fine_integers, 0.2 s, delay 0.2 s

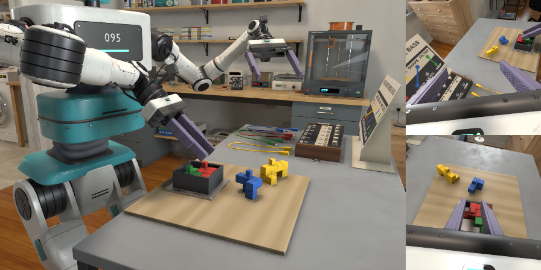R 413 49 95, 73 20 -66, 27 -96 0, 36. L 400 447 254, 63 -54 -56, -68 -73 -6, 128. Base. Camera 855 -522 336, -60 76 -27, 78 62 1
41296,4861,9501,-27378,-3768,-12484,3577,40016,44695,25354,23453,-9627,12841,12800,0,0,0

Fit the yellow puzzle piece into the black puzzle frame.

44315,8465,11672,-25711,-7168,-11864,7187,40001,44683,25358,23456,-9628,12838,12800,-15,0,0
